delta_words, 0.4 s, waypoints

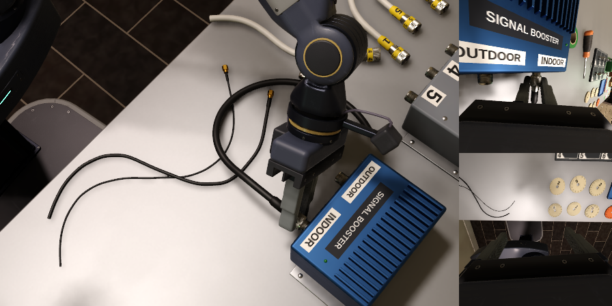R -390 477 106, 0 100 0, -58 0 -81, 110. L 17 736 214, -20 75 -63, -52 -63 -58, 19. Camera 780, -8 92 38, 100 9 0

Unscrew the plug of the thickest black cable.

R left 1 tipaway 0 L left 2 down 1 away 2 tipnear 9 tipleft 8 close 19
